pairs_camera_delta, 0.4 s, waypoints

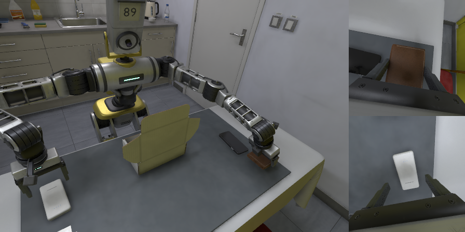R -404 219 605, -8 80 59, -78 32 -54, 94. L 389 173 820, 36 58 73, 49 55 -68, 89. Base. Camera 1412, 8 -80 -59

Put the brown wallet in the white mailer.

R: position x=+0 y=+0 z=+0 | L: position x=+1 y=-14 z=-9 rotation rx=+0.1 ry=+0.0 rz=+0.0 grip=-8
